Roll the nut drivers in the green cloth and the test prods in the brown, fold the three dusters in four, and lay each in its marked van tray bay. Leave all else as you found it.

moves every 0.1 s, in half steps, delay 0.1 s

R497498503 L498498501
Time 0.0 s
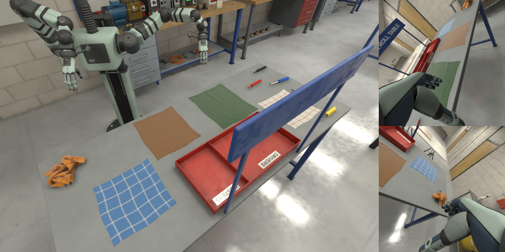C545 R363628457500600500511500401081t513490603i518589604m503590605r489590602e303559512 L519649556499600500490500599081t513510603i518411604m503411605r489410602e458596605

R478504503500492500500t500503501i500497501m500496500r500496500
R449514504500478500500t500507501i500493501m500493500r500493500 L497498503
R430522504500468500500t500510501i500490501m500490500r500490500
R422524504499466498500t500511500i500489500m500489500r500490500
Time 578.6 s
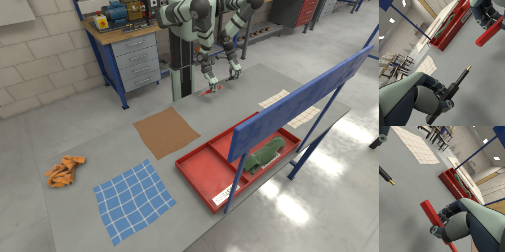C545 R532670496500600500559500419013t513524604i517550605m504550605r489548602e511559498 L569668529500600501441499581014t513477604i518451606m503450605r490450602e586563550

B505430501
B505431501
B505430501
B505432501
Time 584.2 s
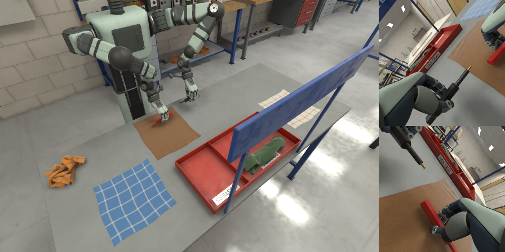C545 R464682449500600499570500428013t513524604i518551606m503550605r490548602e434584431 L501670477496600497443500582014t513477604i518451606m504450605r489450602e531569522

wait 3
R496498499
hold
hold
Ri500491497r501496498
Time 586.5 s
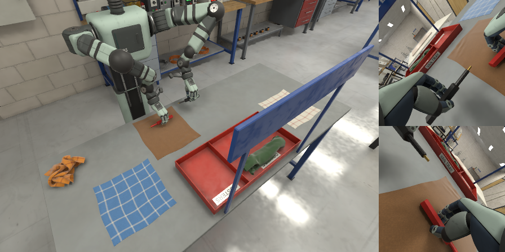C545 R464685449501600500570500428013t514524604i517550606m503549605r490549602e434587430 L501670477496600497443500582014t513477604i518451606m504450605r489450602e531569522

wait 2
Rt500518494i500490496m501495498r500500499
R498498501t500508497i500498498m500501499r500505500
Rt499498500i500507500m500508500r500510501
Rt499495500i500509500m500508500r500508501
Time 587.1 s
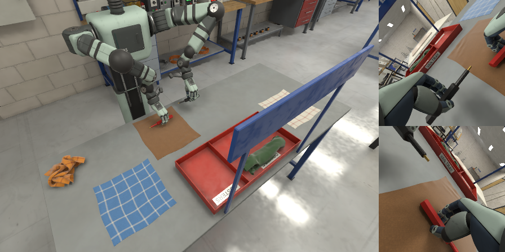C545 R464685449500600500570500428014t514525604i518552605m503551605r490552601e434587430 L501670477496600497443500582014t513477604i518451606m504450605r489450602e531569522

Rt499493501i500508500m500509500r500507500
Rt499495500m500505500
Rt500498500i500501500m500502500r500502500
hold
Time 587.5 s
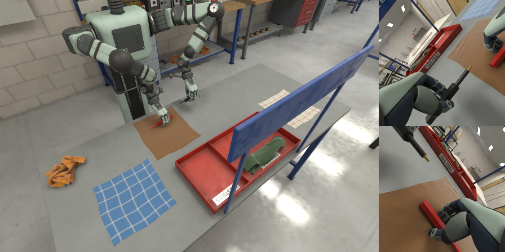C545 R464685449501600500570500428029t513519604i518560605m503560605r490560602e434587430 L501670477496600497443500582014t513477604i518451606m504450605r489450602e531569522

hold
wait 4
R496484501
R496470501
R496464501
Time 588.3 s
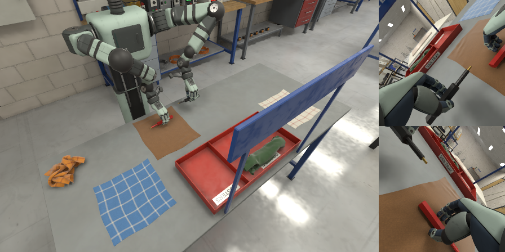C545 R464682449501600500570500428029t513519604i518560606m503560605r490560602e434584430 L501670477496600497443500582014t513477604i518451606m504450605r489450602e531569522

R498466501
R498478501
hold
hold
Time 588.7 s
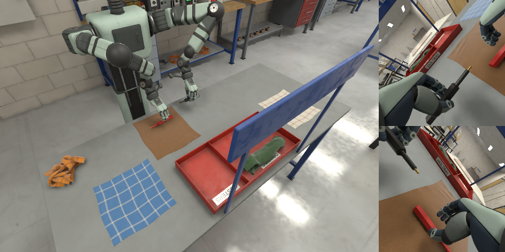C545 R464678449501600500570500428029t513519604i518560606m503560605r490560602e433581430 L501670477496600497443500582014t513477604i518451606m504450605r489450602e531569522

hold
R475486493500490500500 L491498499
R453472486500480500500 L487498498
R444466482500476500500 L482498497
R444470482501476502500e440468446 L479500494
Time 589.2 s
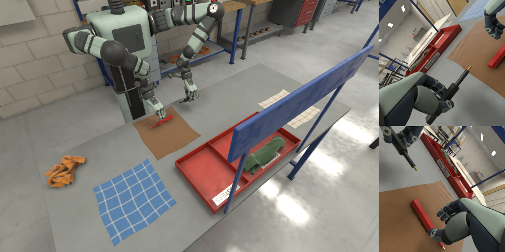C545 R458674447500600500576500435029t513519604i518560606m503560605r490560602e430577426 L500670477496600497443500582014t513477604i518451606m504450605r489450602e531568519

R444482482501474502500e421484433 L466502486
R446492482500474500500 L451506478502502499500
R443498479502472499500e380492428 L442506470
R443500479503472501500e371486441 L440504471501502497500
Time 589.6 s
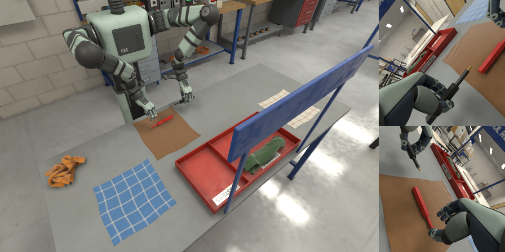C545 R447671443499600500587500451029t513519604i518560606m503560605r490560602e414572413 L492671473496600498444500583014t513477604i518451606m504450605r489450602e522567500

R443496481500472500500e372494455 L439504474
R443494485500470500500 L439506474501500497500
R444494482500468500500 L439506474501500497500
R445498480500468500500 L439506474501502497500
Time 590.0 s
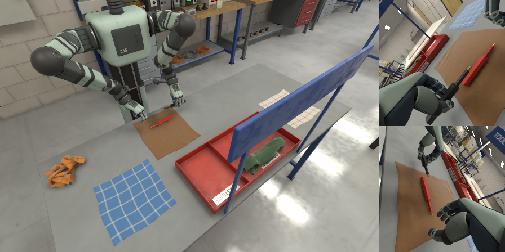C545 R434670438499600500596501471029t513519604i518560606m503560605r490560602e385571402 L479672466498600499445500584014t513477604i518451606m504450605r489450602e496569473

R445498478500468500500 L441508473
R445498480500468500500 L443508472499502498500
R443498481500468500500 L443508472501502497500
R443498479500470500500 L441506473
